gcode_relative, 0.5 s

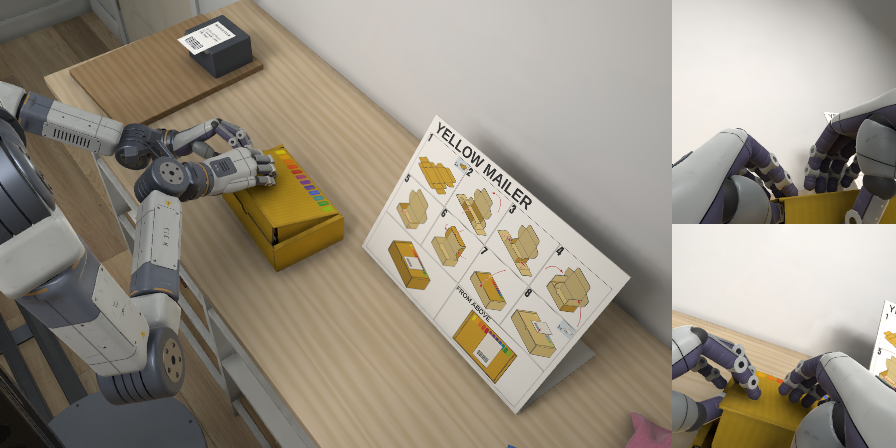R 480 28 962, 41 25 -88, 91 -20 37, 58, tips 15 10 124, 21 83 125, 4 83 125, -13 84 122, -28 85 109. L 495 69 969, 44 -81 -39, -68 -2 -73, 0, tips 0 -40 122, 20 -48 123, 5 -55 125, -14 -61 123, -27 -50 109. Base. Camera 72 -798 1907, 38 51 -77, 80 -60 0

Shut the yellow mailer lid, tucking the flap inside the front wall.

T1 G91 G1 X0.0 Y0.0 Z0.0 A0.0 B0.0 C0.0 S42.6
T2 G91 G1 X0.7 Y0.6 Z2.1 A-0.8 B-0.4 C0.1 S30.2
T2 M100 (thumb) 3.0 32.4 7.0
T2 M100 (index) 1.0 -26.5 4.2
T2 M100 (middle) -1.0 -23.2 3.9
T2 M100 (ring) -0.2 -17.0 0.3
T2 M100 (little) -0.1 -18.0 0.0
